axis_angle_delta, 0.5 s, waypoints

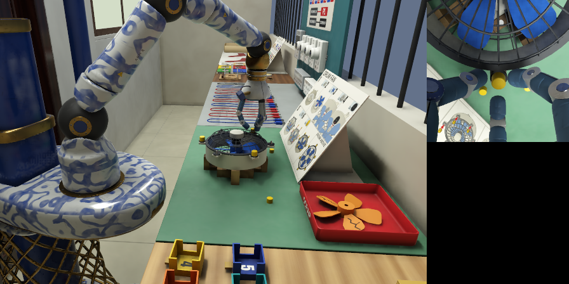R 383 391 920, 0 0 -100, -71 71 0, 26, tips 0 -21 146, 18 10 146, -18 11 147. Base. Camera 613 -569 1256, -33 87 -38, 93 36 1

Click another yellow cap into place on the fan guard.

position: 0.1 0.1 0.9; rotation: -0.81 0.47 0.36 0.1; gripper: 1.9; thumb: 0.0 0.5 0.0; index: -0.4 -0.2 0.0; middle: 0.4 -0.2 0.0
base: 0.0 0.0 0.0
